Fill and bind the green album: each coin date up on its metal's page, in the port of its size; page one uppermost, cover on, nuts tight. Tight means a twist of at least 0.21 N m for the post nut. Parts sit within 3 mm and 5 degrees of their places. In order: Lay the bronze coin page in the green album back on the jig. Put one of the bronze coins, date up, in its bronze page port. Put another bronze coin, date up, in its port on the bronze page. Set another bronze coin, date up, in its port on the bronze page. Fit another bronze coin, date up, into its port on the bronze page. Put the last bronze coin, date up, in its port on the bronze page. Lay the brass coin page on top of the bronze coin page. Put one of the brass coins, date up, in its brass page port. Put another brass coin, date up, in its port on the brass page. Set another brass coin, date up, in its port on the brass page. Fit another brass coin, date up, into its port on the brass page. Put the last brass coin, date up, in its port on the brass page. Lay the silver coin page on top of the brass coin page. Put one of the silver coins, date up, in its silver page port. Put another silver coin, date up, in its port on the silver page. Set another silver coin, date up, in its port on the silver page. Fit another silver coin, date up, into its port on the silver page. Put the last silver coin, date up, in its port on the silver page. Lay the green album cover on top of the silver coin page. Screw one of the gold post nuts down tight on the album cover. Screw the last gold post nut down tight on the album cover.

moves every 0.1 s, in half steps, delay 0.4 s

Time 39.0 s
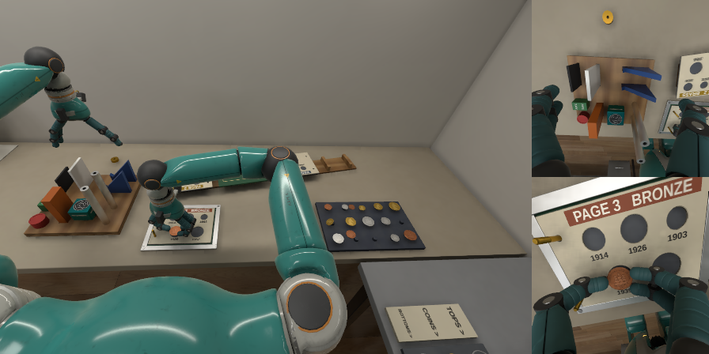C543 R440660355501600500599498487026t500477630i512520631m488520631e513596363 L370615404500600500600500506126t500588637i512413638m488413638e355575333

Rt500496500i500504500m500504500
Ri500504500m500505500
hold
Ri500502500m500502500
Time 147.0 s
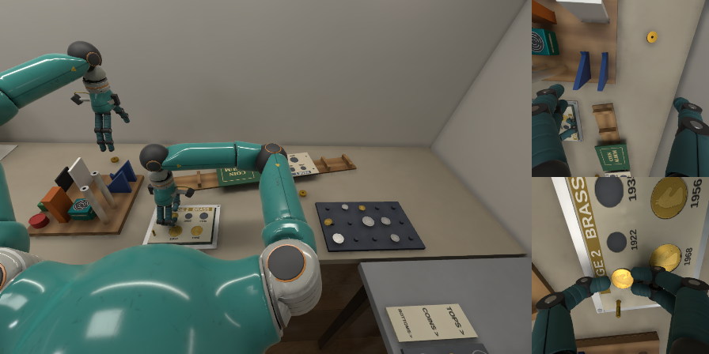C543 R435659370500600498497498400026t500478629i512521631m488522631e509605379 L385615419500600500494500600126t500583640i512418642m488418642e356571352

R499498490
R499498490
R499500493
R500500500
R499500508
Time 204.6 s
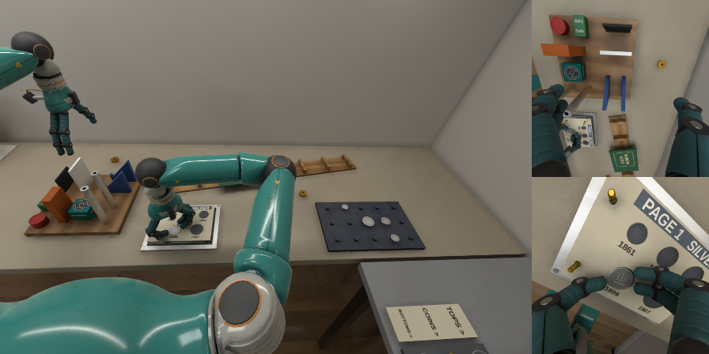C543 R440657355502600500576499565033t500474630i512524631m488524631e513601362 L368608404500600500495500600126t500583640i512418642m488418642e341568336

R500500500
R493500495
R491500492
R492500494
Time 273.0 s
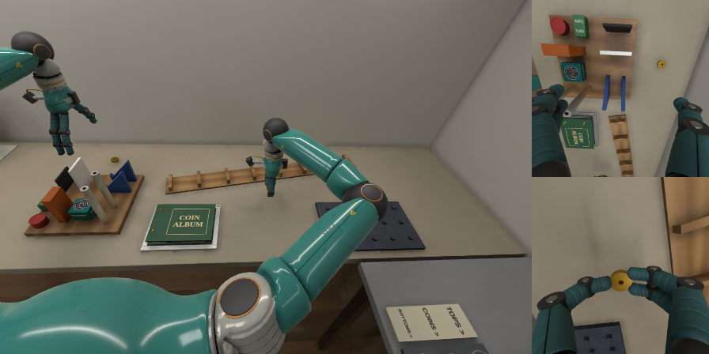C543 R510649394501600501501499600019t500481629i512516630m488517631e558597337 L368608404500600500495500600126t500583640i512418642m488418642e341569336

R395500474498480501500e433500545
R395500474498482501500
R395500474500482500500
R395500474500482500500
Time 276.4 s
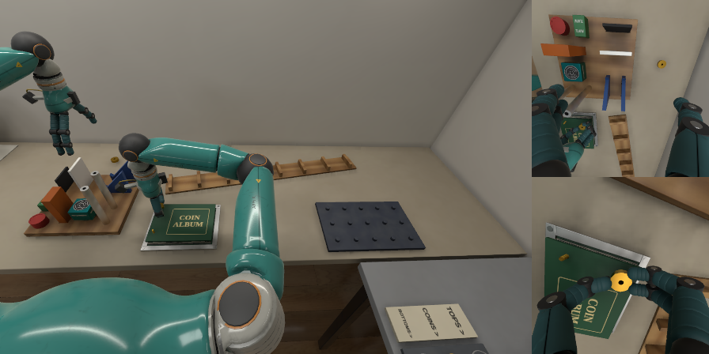C543 R426652371500600500458500591019t500481629i512516630m488517631e499602364 L368608404500600500495500600126t500583640i512418642m488418642e341569336

R500506500
R500506500
R500506500
R500506500
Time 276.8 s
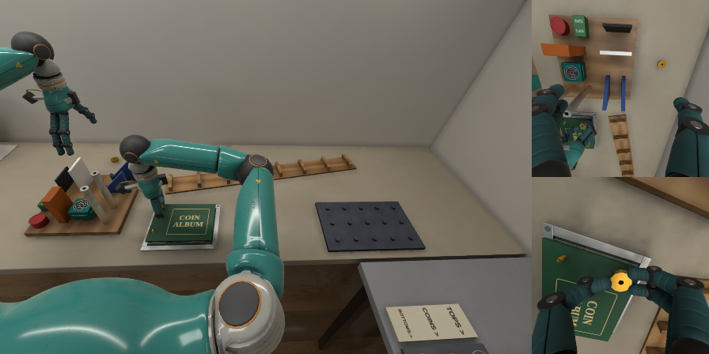C543 R426653371500600500458500591019t500481629i512516630m488517631e499603364 L368608404500600500495500600126t500583640i512418642m488418642e341569336

R500506500t500504498
R500506500m500494497
Rt500505498
hold
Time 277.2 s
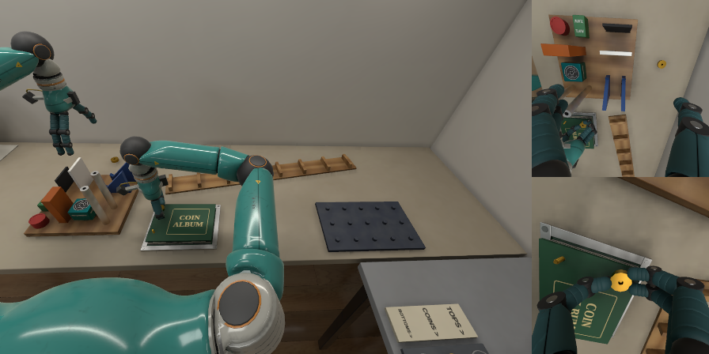C543 R425654371500600500458500591019t500481629i512516630m488517631e499604364 L368608404500600500495500600126t500583640i512418642m488418642e341569336

hold
R500506500497544500500
R500506500497590500500
R500506500497610500500i500496499
R499504498500612500500
R499504498500612500500
R499504498500612500500
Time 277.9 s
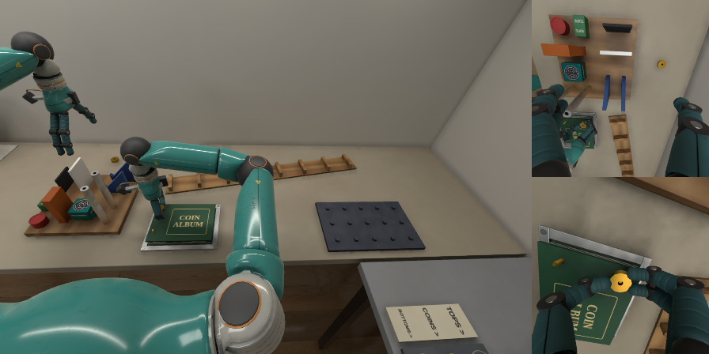C543 R425654371500600500469500595019t500480629i512516629m488517630e499604364 L368608404500600500495500600126t500583640i512418642m488418642e341569336

R497504500500612500500
R497506500500612500500
R497504500500612500500
R498504501500612500500
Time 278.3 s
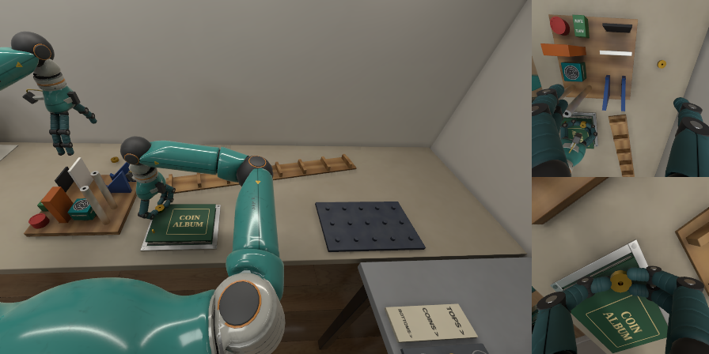C543 R425655372500600499546500589019t500480629i512516630m488517630e499604364 L368608404500600500495500600126t500583640i512418642m488418642e341569336

R498504501500612500500
R498504501500614500500
R498504501500614500500
R498504501500612500500
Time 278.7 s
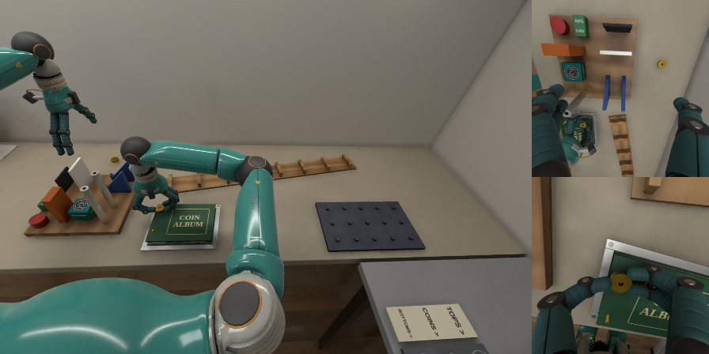C543 R425655372500600499596500527019t500481629i512516630m488517630e498604364 L368608404500600500495500600126t500583640i512418642m488418642e341569336

R498502501500612500500e500494500
R500502503500612500500
R501502502500612500500
R500502500500612500500
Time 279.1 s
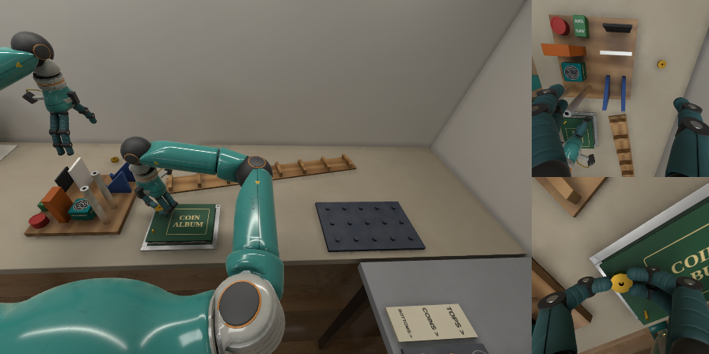C543 R425655372500600499586499449018t500481629i512516630m488517630e498604364 L368608404500600500495500600126t500583640i512418642m488418642e341569336

R500504500500614500500
R500504500500612500500
R500502500500610500500
R500502500500610500500
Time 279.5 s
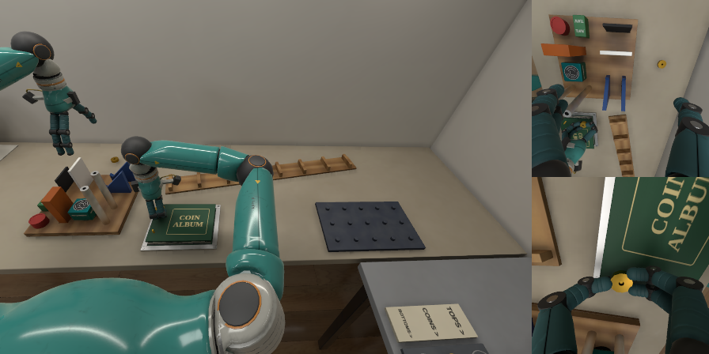C543 R425655372500600499522499402017t500481629i512516630m488517630e499603364 L368608404500600500495500600126t500583640i512418642m488418642e341569336

R500502500500612500500
R500504500500604500500t500503499i500497499m500496498
R501504502500568500500t500501500i500499500m500499500
R501502502500530500500t500499500i500501500m500501500
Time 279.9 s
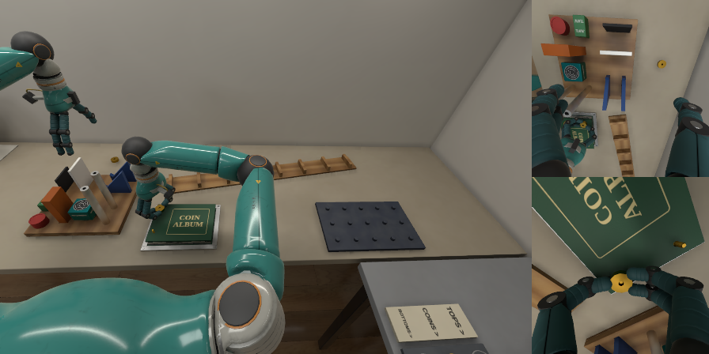C543 R426655372500600499444499417017t500481629i512515629m488517630e499603364 L368608404500600500495500600126t500583640i512418642m488418642e341569336

Rt500498500i500502500m500502500
Rt500497500i500504500m500503500
Rt500496500i500504500m500504500
Ri500504500m500504500
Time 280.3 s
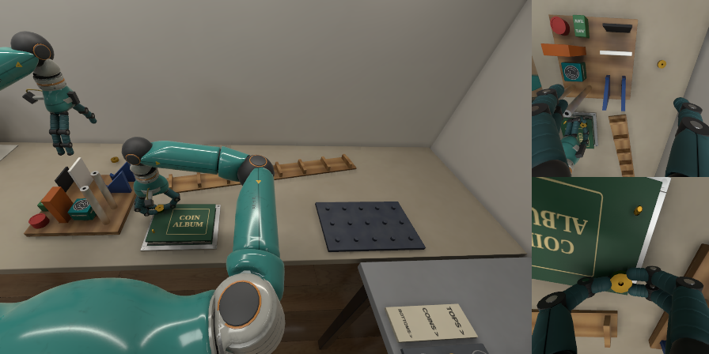C543 R426655371500600499404499472018t500481629i512515629m488517630e499603364 L368608404500600500495500600126t500583640i512418642m488418642e341569336

hold
R500500500499492498500i500503500
R497496500499454498500
R496494498500412500500i500502501m500501501
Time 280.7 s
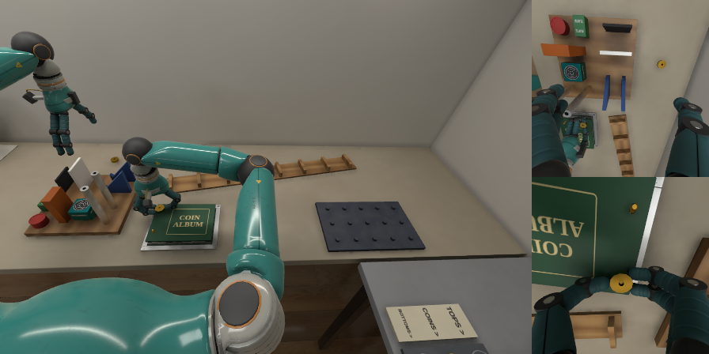C543 R426655372500600499403500476025t500478629i512519630m488520630e499603364 L368608404500600500495500600126t500583640i512418642m488418642e341569336

R497494500500392500500
R500498500500388500500
R500500500500388500500
R500500500500388500500
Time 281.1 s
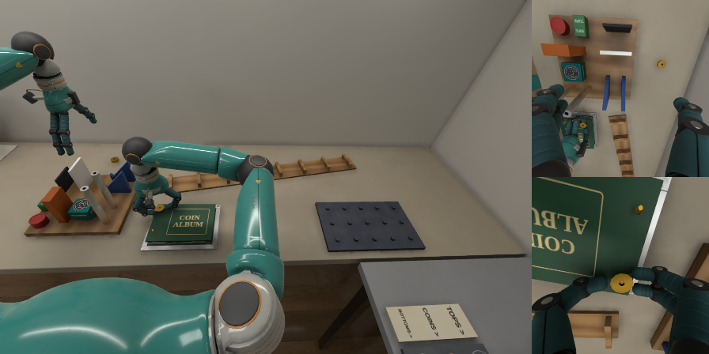C543 R426655372501600499407500463030t500476629i512523630m488522630e499603364 L368608404500600500495500600126t500583640i512418642m488418642e341569336

R500500500500388500500
R500500500498388501500
R500500500500388500500
R500500500500388500500
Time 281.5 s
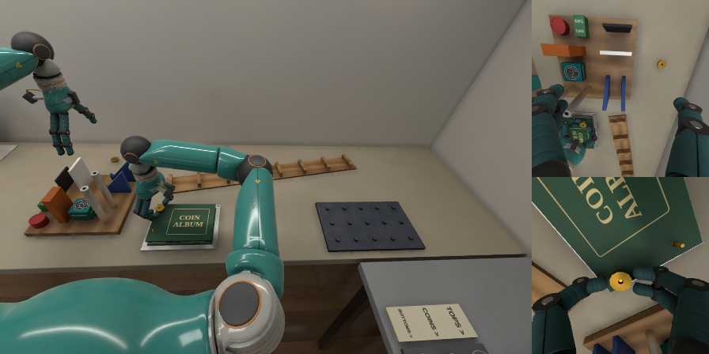C543 R425654372500600499463499407031t500475629i512524631m488523631e499603364 L368608404500600500495500600126t500583640i512418642m488418642e341569336

R500500500500388500500
R500500500500388500500
R500500500500388500500
R500500500500388500500
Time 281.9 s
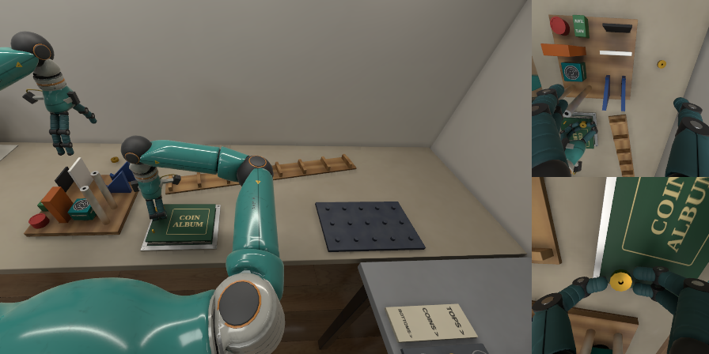C543 R425654372500600499543499410031t500475629i512524631m488523631e499604364 L368608404500600500495500600126t500583640i512418642m488418642e341569336

R500500500500388500500
R500500500499388498500
R500500500499388498500
R500500500500388500500
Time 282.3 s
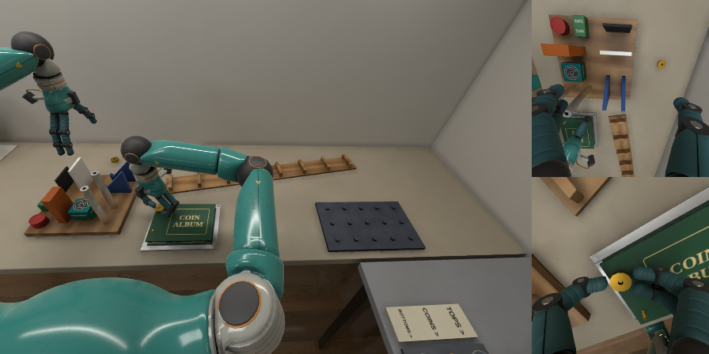C543 R425654372500600499595500470031t500475629i512524631m488523631e499604364 L368608404500600500495500600126t500583640i512418642m488418642e341569336

R500500500498388501500
R500500500498388501500
R500500500500388500500
R500500500500388500500
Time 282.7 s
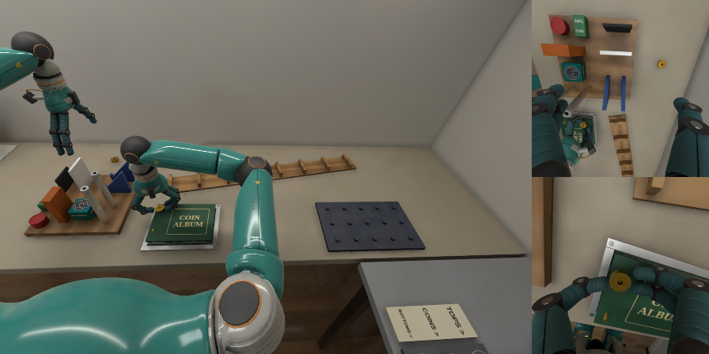C543 R425654372501600499587500550031t500475629i512524631m488523631e498604364 L368608404500600500495500600126t500583640i512418642m488418642e341569336

R500500500500388500500
R500500500500388500500t500505501i500496500m500496500
R500500500500388500500i500495500m500495500
R500500500499388498500t500505500i500495500m500495500
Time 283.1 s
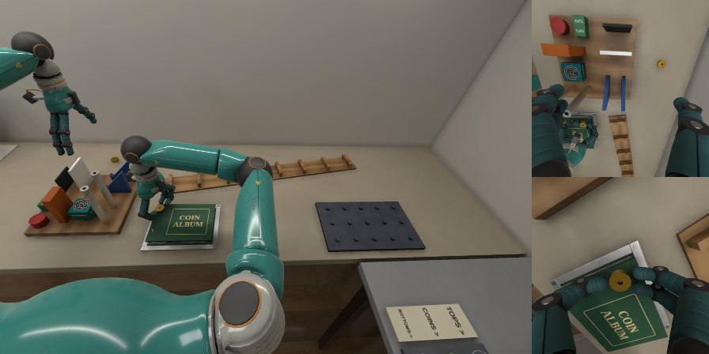C543 R425654372500600499523501597031t500475629i512524631m488523631e499605364 L368608404500600500495500600126t500583640i512418642m488418642e341569336

R500502500499388498500t500499500i500495500m500495500
R498502501498404501500t500498499i500498500m500498500
R498500501498480501500t500500498i500499499m500499499
R500500500500562500500t500504497i500498498m500498498
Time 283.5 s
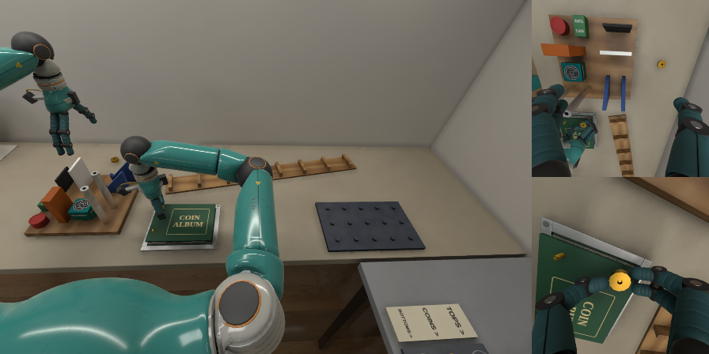C543 R425654372500600499444501583025t500478630i512521631m488521631e499605364 L368608404500600500495500600126t500583640i512418642m488418642e341569336

R500500500502602499500t500506498m500497498
R500500500500612500500i500497499e500492500
R500500500500612500500t500504499i500497499m500497499
R500500500500612500500t500506498i500495498m500495498
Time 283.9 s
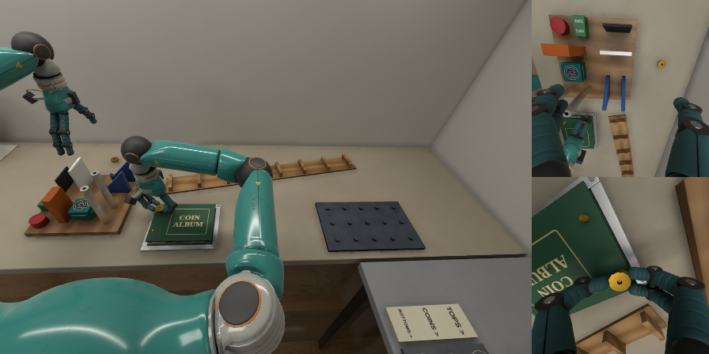C543 R425654372500600499409501541022t500477629i512517630m488517631e499605364 L368608404500600500495500600126t500583640i512418642m488418642e341569336

R500500500502612499500t500505499i500496499m500496499
R500500500502612499500t500504499
R500500500500612500500t500505499
R498502501501612502500t500505498i500495498m500495498
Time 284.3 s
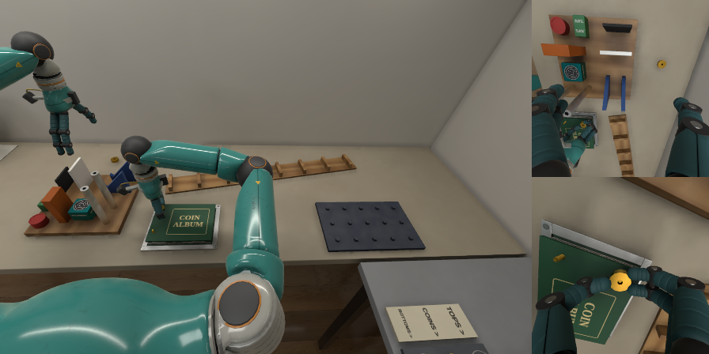C543 R425654372500600499464501593019t500480628i512517630m488516630e499604364 L368608404500600500495500600126t500583640i512418642m488418642e341569336

R498502501500612500500t500503498i500496498m500496498
R500502500500612500500t500504498
R500502500500614500500t500505498i500495498m500495498
R500500500500612500500
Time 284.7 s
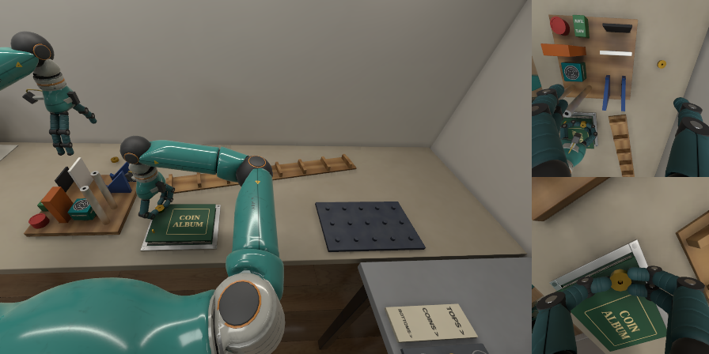C543 R425654371500600499544501590019t500480629i512517630m488516630e499604364 L368608404500600500495500600126t500583640i512418642m488418642e341569336

R498500501500612500500
R498502501502612499500
R498502501502612499500t500504499i500496498m500496498
R498502501500612500500i500495498m500495498
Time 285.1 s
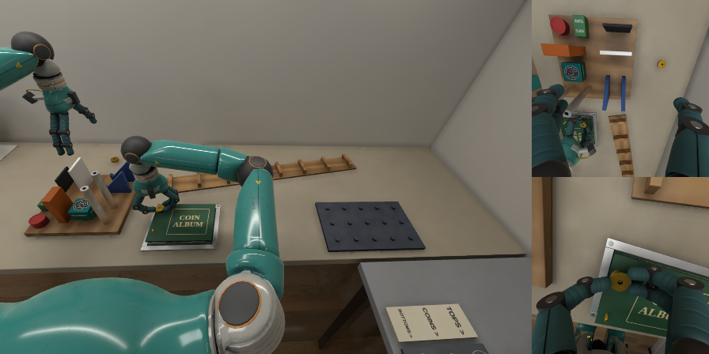C543 R425654372500600499596500529019t500480629i512517630m488516630e499604364 L368608404500600500495500600126t500583640i512418642m488418642e341569336

R500502500500612500500t500505498
R500502500500612500500
R498502501500612500500e500492500
R498502501500614500500
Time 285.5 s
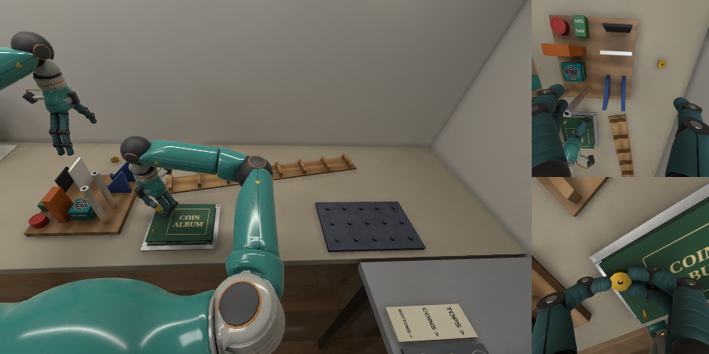C543 R425654372501600499586499449019t500481629i512517630m488516630e498604364 L368608404500600500495500600126t500583640i512418642m488418642e341569336

R500502500502612499500i500494497
R500502500502612499500
R498502501500612500500
R498502501500612500500
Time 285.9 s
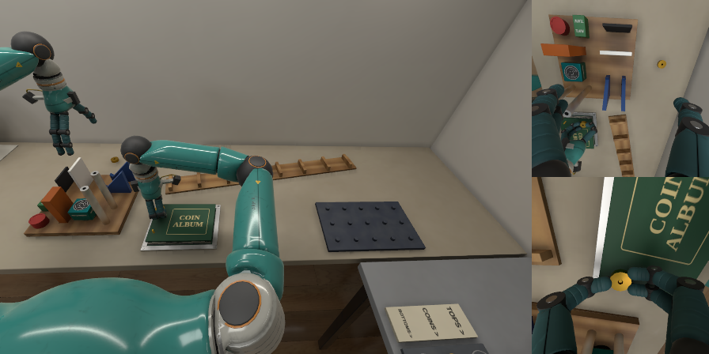C543 R425654372500600499522499402019t500481629i512517630m488516630e499603364 L368608404500600500495500600126t500583640i512418642m488418642e341569336

R500502500500612500500
R500502500502606499500t500504498i500496498m500496498
R500502500500568500500t500501499i500499499m500499499
R498502501500528500500t500499500i500501500m500501500
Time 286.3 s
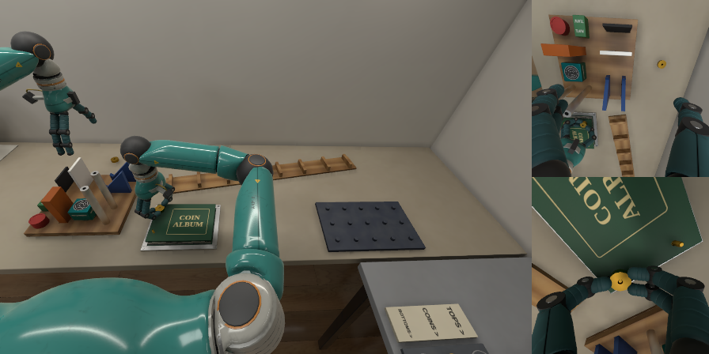C543 R425654371500600499443499418019t500481629i512517630m488516630e499603364 L368608404500600500495500600126t500583640i512418642m488418642e341569336

Rt500498500i500503500m500502500
R500500500t500497500i500504500m500504500
R500500500500500500500t500496500i500505500m500505500
Rt500496500i500504500m500505500
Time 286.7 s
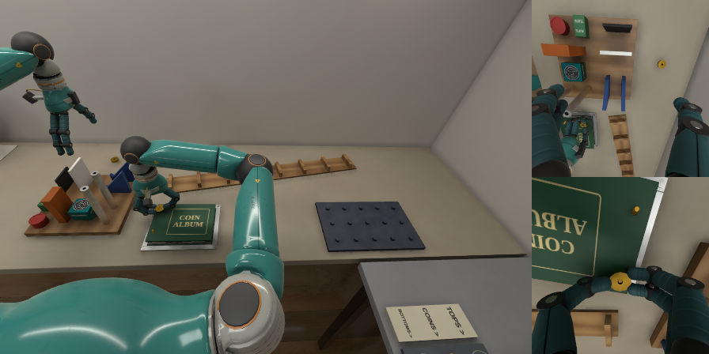C543 R425654371500600499404500473019t500480629i512517630m488516630e499602364 L368608404500600500495500600126t500583640i512418642m488418642e341569336

Rt500498500
R500500500500492500500
R500500500500454500500
R500500500500414500500t500501501
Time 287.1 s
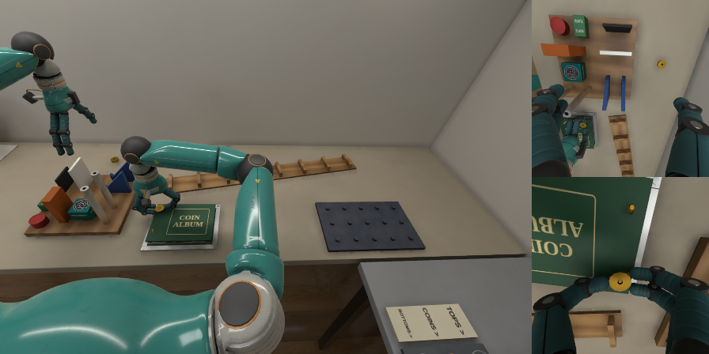C543 R425655372500600499403500476026t500477629i512521630m488520630e499603364 L368608404500600500495500600126t500583640i512418642m488418642e341569336

R500500500500392500500
R500500500500388500500
R500500500500388500500
R500500500500388500500
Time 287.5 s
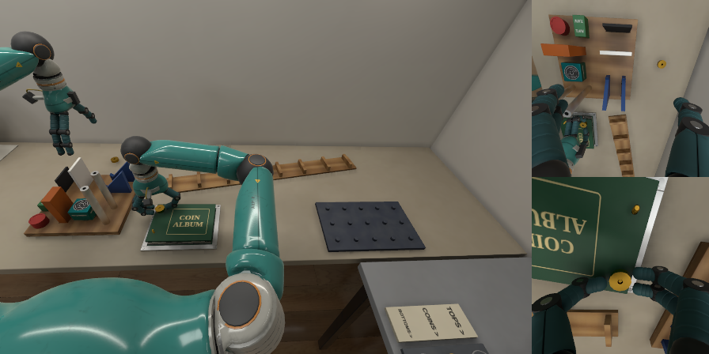C543 R425655372500600499407500463031t500475629i512523630m488523630e499603364 L368608404500600500495500600126t500583640i512418642m488418642e341569336

R500500500500388500500
R500500500500388500500
R500500500499388498500
R500500500499388498500
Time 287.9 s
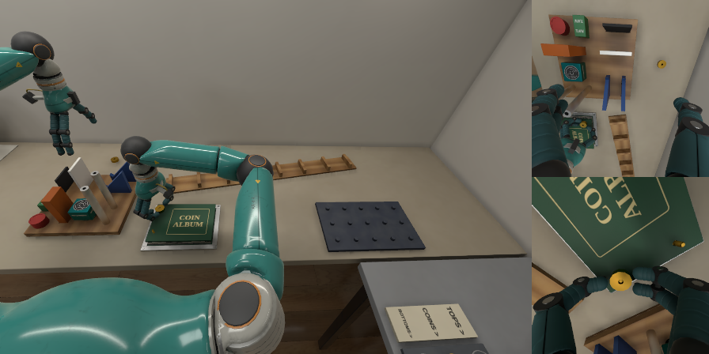C543 R425655372500600499462499408030t500476630i512523630m488523630e499603364 L368608404500600500495500600126t500583640i512418642m488418642e341569336

R500500500500388500500
R500500500498388501500
R500500500498388501500
R500500500500388500500
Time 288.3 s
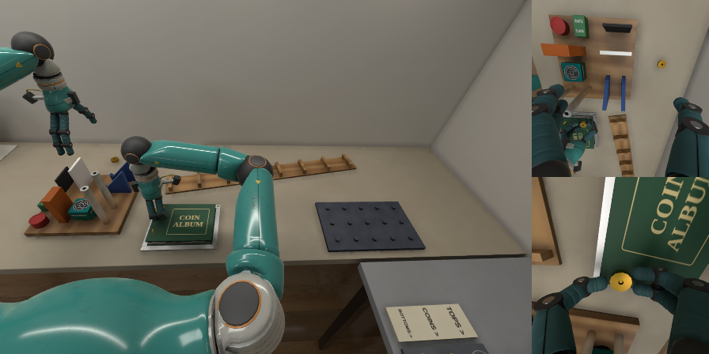C543 R425655372500600499542499409030t500476630i512523630m488523630e499604364 L368608404500600500495500600126t500583640i512418642m488418642e341569336

R500500500500388500500
R500500500500388500500
R500500500500388500500
R500500500500388500500
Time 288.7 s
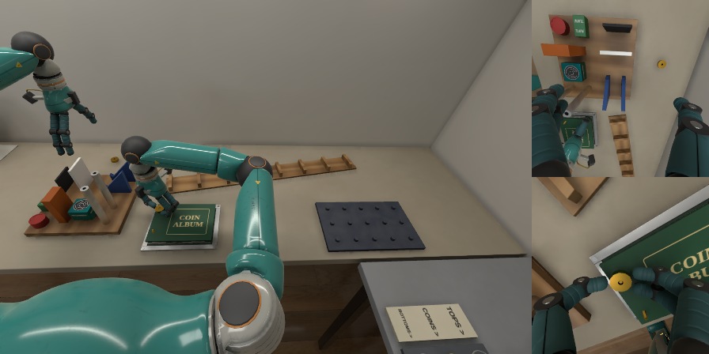C543 R425655372500600499595499469030t500476630i512523630m488523630e499604364 L368608404500600500495500600126t500583640i512418642m488418642e341569336

R500500500500388500500
R500500500498388501500
R500500500498388501500
R500500500500388500500
